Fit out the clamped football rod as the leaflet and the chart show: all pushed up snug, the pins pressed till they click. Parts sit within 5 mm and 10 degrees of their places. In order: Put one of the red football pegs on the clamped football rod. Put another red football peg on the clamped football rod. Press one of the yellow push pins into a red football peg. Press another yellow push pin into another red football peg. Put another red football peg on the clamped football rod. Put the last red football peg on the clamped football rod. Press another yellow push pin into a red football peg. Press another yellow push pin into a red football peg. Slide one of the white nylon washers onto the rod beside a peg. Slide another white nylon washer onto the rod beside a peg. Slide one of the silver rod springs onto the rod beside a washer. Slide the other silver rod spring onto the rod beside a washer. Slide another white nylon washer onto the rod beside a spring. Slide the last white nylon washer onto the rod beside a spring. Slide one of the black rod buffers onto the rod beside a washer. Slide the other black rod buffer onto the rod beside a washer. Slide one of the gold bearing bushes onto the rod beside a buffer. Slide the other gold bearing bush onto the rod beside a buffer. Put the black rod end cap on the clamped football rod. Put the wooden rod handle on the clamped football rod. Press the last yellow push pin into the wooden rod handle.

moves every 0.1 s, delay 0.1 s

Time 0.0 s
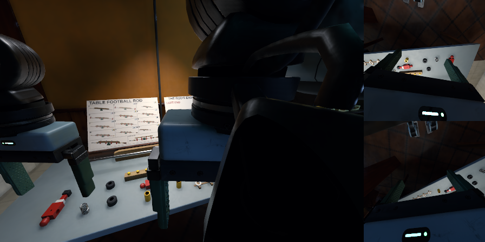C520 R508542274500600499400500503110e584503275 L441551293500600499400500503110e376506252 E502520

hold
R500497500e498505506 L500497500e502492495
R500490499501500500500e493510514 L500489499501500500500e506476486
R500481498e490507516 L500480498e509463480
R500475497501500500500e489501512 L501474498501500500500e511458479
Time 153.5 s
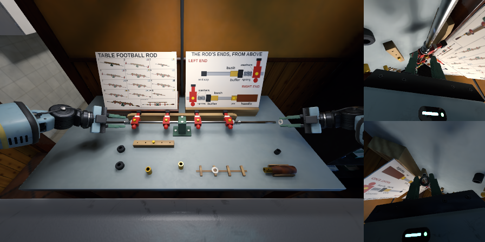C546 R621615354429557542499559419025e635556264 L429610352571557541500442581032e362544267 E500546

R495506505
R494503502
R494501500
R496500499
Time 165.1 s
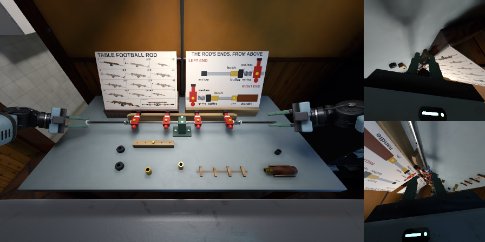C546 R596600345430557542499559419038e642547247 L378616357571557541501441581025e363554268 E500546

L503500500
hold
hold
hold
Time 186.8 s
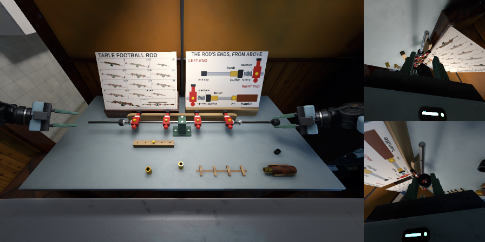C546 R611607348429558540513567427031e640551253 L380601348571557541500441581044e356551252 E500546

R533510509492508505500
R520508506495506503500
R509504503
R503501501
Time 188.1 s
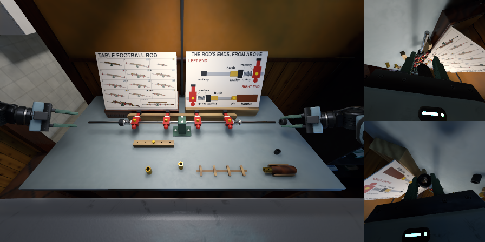C546 R622616355429557542500559419031e635557264 L380601347571557541500441581044e356551251 E500546

R493508506
R493504503
R494501501
R496500500
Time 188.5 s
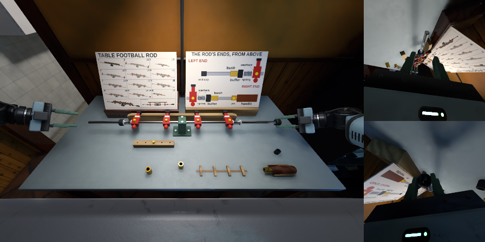C546 R619618356429557542500559419031e634558265 L380601348571557541500441581044e356551251 E500546

R497500500
hold
hold
hold
R492500500
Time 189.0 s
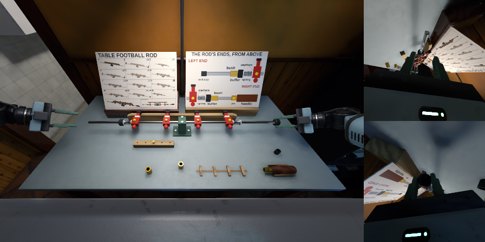C546 R619618356430557542500559419031e634557265 L380601348571557541500441581044e356551251 E500546

R481500500
R467500500
R456500500e504492495
R450500500
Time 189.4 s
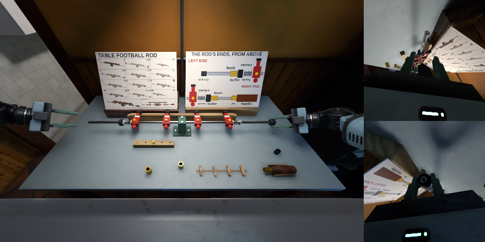C546 R608618356430557542500559419031e636555262 L380601348571557541500441581044e356551251 E500546

R449500500
R449500500
R452500500
R461500500
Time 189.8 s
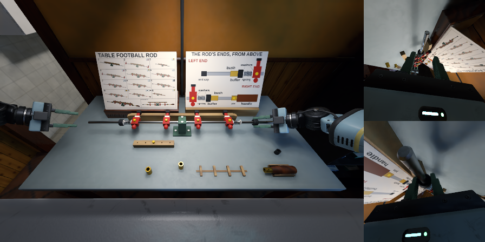C546 R585618356430557542500559419031e636554264 L380601347571557541500441581044e356551251 E500546

R472499500
R483499500
R491500500
hold
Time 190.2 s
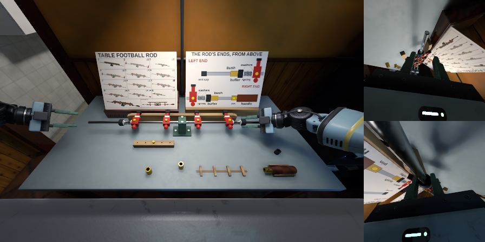C546 R575617356430558542500559419031e635553265 L380601347571557541500441581044e356551251 E500546

hold
hold
R499500500
R500500500499500501514
hold
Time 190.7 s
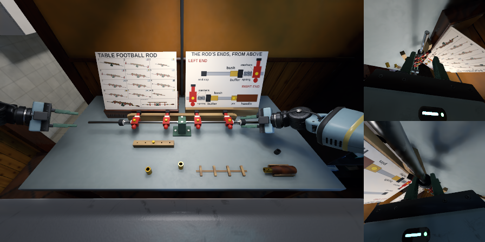C546 R575618356430557542500559419032e635553265 L380601347571557541500441581044e355551251 E500546

hold
hold
R501500499
R502496497
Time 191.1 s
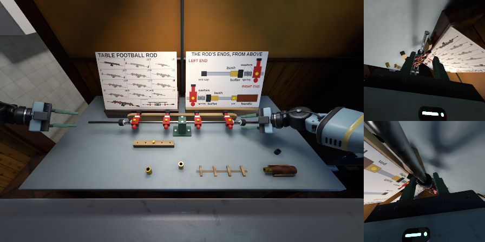C546 R575617356429557542500558419045e635554265 L380601347571557541500441581044e356551251 E500546

R502492494501499500500
R499487488502497498500
R495483482505494496500
R483486479511488492500
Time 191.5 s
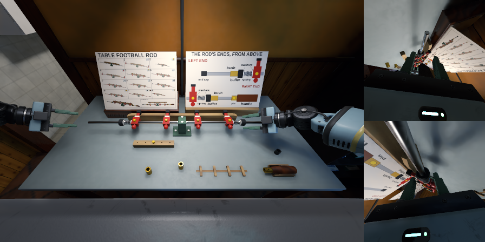C546 R574612351429558541505562422045e637551261 L380600347571557541500441581044e356550251 E500546

R471493478516481488500
R463498478520476485500e499494503
R461501478522474484495e497494508
R459503477522473485500e496496510
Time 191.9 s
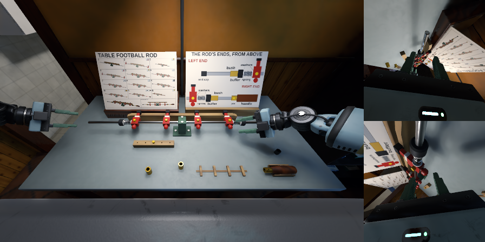C546 R560610341429562534542576450044e637548261 L380600347571557541500441581044e356550251 E500546

R459504476522472486500e494498513
R459503477523471487500e492498515
R459505477522471488500e490498518
R459505478522472489500e488497520
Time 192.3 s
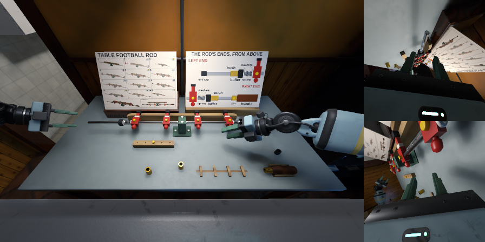C546 R541612331429565525568573502040e634547268 L380600347571557541500441581044e355550251 E500546

R460505477522471490500e486497522
R460505477522471491500
R460506477522471492500
R461506478522471493500
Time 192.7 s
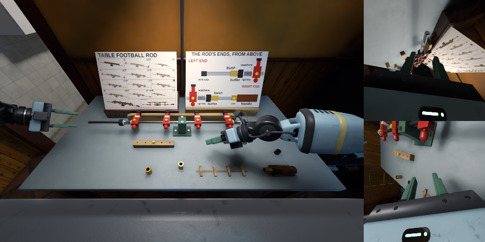C546 R524614321429568516564554556040e626546278 L380601347571557541500441581044e355550251 E500546

R461507478522470494500
R461508477522470494500e472499528
R461508478522471495500e469498528
R463508479521472497500e469500526
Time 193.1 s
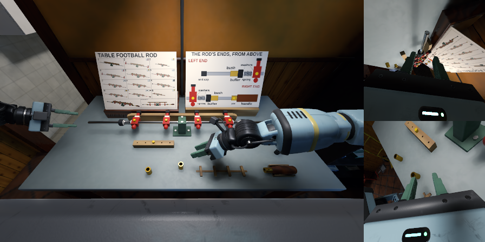C546 R506617311429570507532523592040e614546290 L380600347571557541500441581044e355550251 E500546

R466509480519473498500
R475507486514480498500
R485504492509488499500
R493503496505494500500
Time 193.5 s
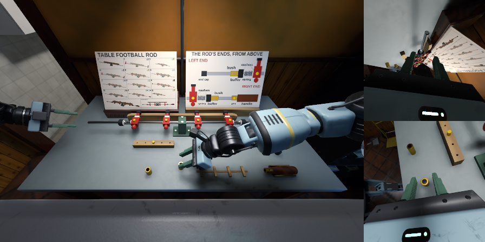C546 R495620304429571501502501600040e604547298 L380600347571557541500441581044e356550250 E500546

hold
hold
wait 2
R501503500
R501507500
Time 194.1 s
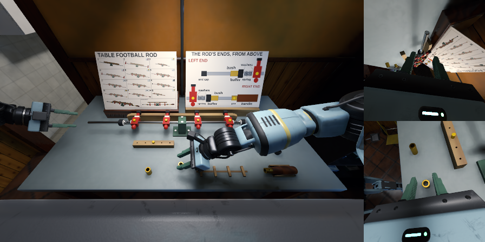C546 R494620304429571501501500600040e604547298 L380600347571557541500441581044e355550251 E500546

R501512500
R501516500
R501517500
R500517500e496508501
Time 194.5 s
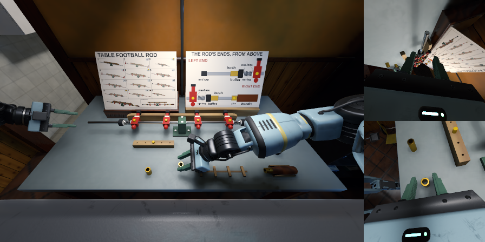C546 R495626304429571501501500600040e603553298 L380600347571557541500441581044e355550251 E500546

R500512500e496505501
R500507500e498504500
R500504500e499503500
R500501500e500501500
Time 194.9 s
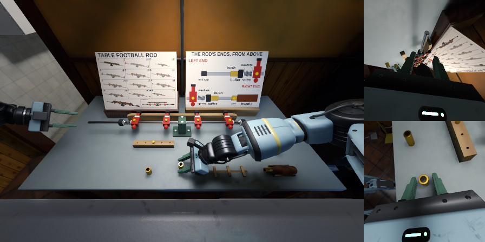C546 R495631304429570501501500600040e602554298 L380600347571557541500441581044e356550251 E500546

Re500501500
R501500500499500499460
hold
R500500500500500500500
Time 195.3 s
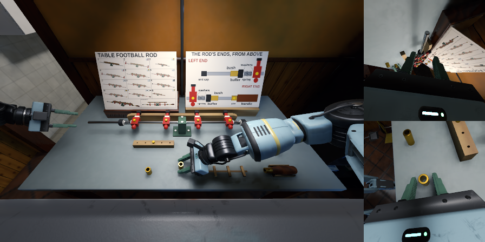C546 R495631304430571500501500600030e602554299 L380600347571557541500441581044e355550251 E500546

hold
hold
hold
R502497501500501500500
R505494502498503500500
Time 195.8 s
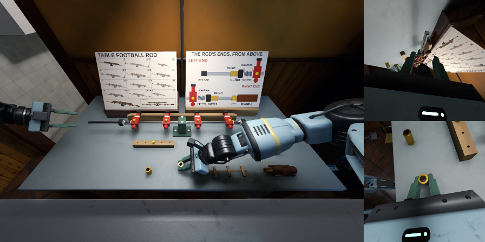C546 R495631304429571500501500600021e603554298 L380600347571557541500441581044e355550251 E500546

R516489506494508501500
R528487510490514501500
R539487514486519502500
R545488516483522503500
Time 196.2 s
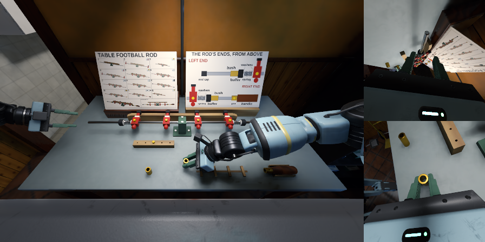C546 R504626307429571504517512598021e613549292 L380600347571557541500441581044e356550251 E500546

R547490518483524503500
R548491517483524503500
R548491517483523504500e531500464
R548492518482523505500e527501465
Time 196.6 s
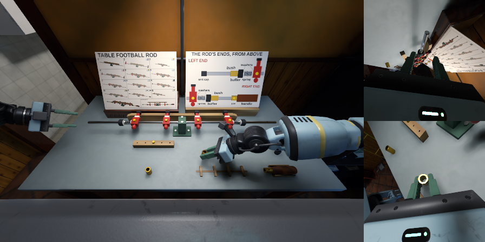C546 R525622315429569511548537579021e628547276 L380600347571557541500441581044e355550251 E500546

R548492518482523506500
R548492517483523506500
R547492517483523506500
R547493518482523507500
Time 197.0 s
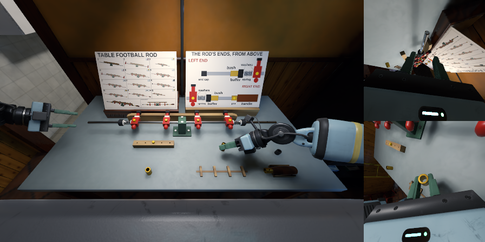C546 R547618322428567518567559545021e637548261 L380600347571557541500441581044e355550251 E500546

R548493518482522507500
R548493517483522508500
R548494517483522508500
R548494518483522509500
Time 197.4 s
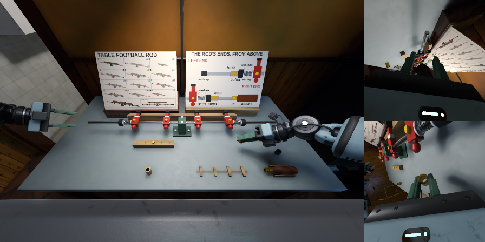C546 R568615330428565525568574503021e641549252 L380600347571557541500441581044e355550251 E500546

R548494518483522509500e502496493
R548494518483521510500
R548494518483521510500
R548496517482521511500
